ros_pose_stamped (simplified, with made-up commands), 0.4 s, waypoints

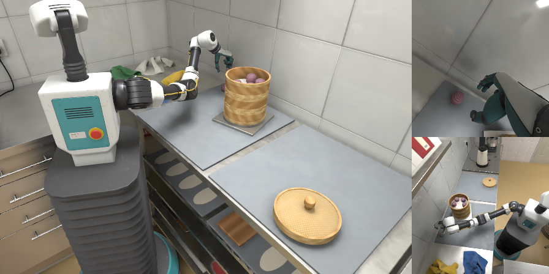R 534 -643 173, 3 -11 -99, 41 -90 11, 53, tips 14 13 124, 24 80 125, 6 81 125, -10 40 66, -21 39 59. Base. Camera -919 -242 759, 80 -17 -58, -20 -98 1
pose: {position: {x: 0.5336, y: -0.6429, z: 0.1727}, orientation: {x: 0.976, y: 0.211, z: 0.003, w: 0.056}}
gripper: {position: 0.0531}
thumb: {thumb_x: 0.0145, thumb_y: 0.0127, thumb_z: 0.1239}
index: {index_x: 0.0240, index_y: 0.0804, index_z: 0.1254}
middle: {middle_x: 0.0065, middle_y: 0.0811, middle_z: 0.1251}
ring: {ring_x: -0.0097, ring_y: 0.0402, ring_z: 0.0658}
little: {little_x: -0.0211, little_y: 0.0392, little_z: 0.0594}
base: {forward: 0.0000, left: 0.0000, turn_left: 0.000}

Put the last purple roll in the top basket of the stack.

pose: {position: {x: 0.5697, y: -0.6698, z: 0.0757}, orientation: {x: 0.957, y: 0.288, z: 0.012, w: 0.043}}
thumb: {thumb_x: 0.0146, thumb_y: 0.0126, thumb_z: 0.1240}
index: {index_x: 0.0240, index_y: 0.0806, index_z: 0.1254}
middle: {middle_x: 0.0065, middle_y: 0.0809, middle_z: 0.1252}
ring: {ring_x: -0.0097, ring_y: 0.0402, ring_z: 0.0656}
little: {little_x: -0.0218, little_y: 0.0399, little_z: 0.0586}
